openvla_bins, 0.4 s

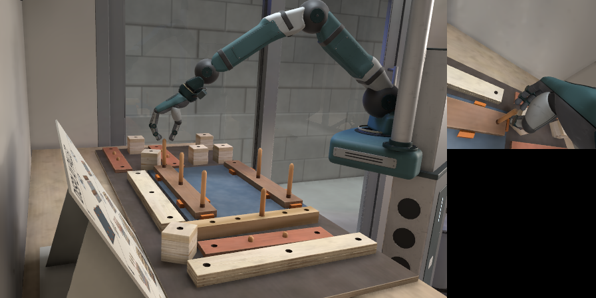R -180 -40 1280, -8 97 21, -100 -8 -4, 23, tips 15 28 124, 24 67 126, 6 66 125. Base. Camera 414, 5 -97 -24

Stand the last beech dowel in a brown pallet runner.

163 121 81 131 109 123 69 128 129 128 128 127 128 129 126 128 128 128 128
